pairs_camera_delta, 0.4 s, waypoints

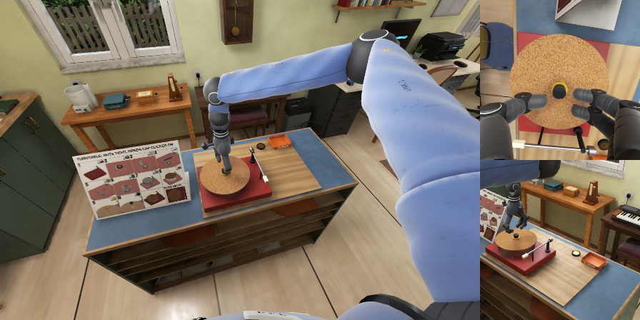R -73 23 888, 0 69 72, -32 -68 66, 39, tips 0 -32 159, 15 30 160, -15 30 160. Base. Head -7 46. Camera 1682, 0 -69 -72

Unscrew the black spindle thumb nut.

position x=+1 y=+31 z=+31 rotation rx=+0.0 ry=-0.1 rz=-0.1 grip=+1 thumb thumb_x=+0 thumb_y=+0 thumb_z=+0 index index_x=+0 index_y=+0 index_z=+0 middle middle_x=+0 middle_y=+0 middle_z=+0 | base forward=+0 left=+0 turn_left=+0.0
